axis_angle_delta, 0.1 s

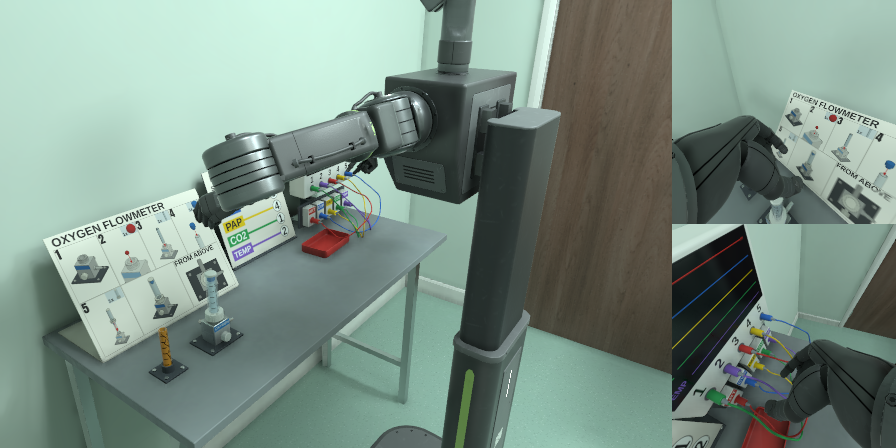R 525 -333 241, 55 39 -74, 8 -91 -41, 21, tips 13 16 105, 13 63 105, 5 37 62, -8 33 56, -17 33 50. L 434 330 311, 58 -27 -77, -42 -91 0, 21, tips 13 -16 104, 13 -63 106, 5 -36 62, -8 -34 55, -18 -33 50. Base. Camera -386 964 736, 55 -73 -40, -80 -61 1

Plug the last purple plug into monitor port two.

right position: -1.9 0.1 1.1; rotation: 0.01 -0.98 0.19 0.6; gripper: 2.2; thumb: 0.0 0.0 0.0; index: 0.0 0.1 0.0; middle: 0.0 0.0 0.0; ring: 0.0 0.0 0.0; little: 0.0 0.0 0.0
left position: 0.0 0.0 0.0; gripper: 2.1; thumb: 0.0 0.0 0.0; index: 0.0 0.0 -0.1; middle: 0.0 -0.1 0.0; ring: 0.0 0.0 0.0; little: 0.0 0.0 0.0
base: 0.0 0.0 0.0
